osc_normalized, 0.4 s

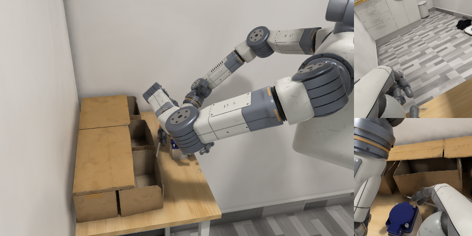R 453 23 42, -50 57 -66, 73 68 3, 89, tips 15 -5 124, 23 98 125, 6 99 125, -10 40 66, -21 39 59. L 356 79 53, -25 20 -95, 75 65 -6, 6, tips 18 -32 106, 18 -62 108, 6 -43 74, -10 -40 66, -21 -39 60. Camera -1 770 620, 46 -74 -49, -84 -54 2

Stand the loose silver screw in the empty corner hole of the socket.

[-0.045, 0.061, -0.087, 0.000, 0.000, 0.000, -0.57, 0.001, 0.048, 0.001, -0.001, -0.049, 0.001, 0.000, -0.048, 0.000, 0.000, 0.000, 0.000, 0.000, 0.000, 0.000, -0.033, -0.021, -0.144, 0.072, -0.034, -0.276, 0.88, 0.000, 0.000, 0.000, 0.000, 0.000, 0.000, 0.000, 0.000, 0.000, 0.000, 0.000, 0.000, 0.000, 0.000, 0.000]
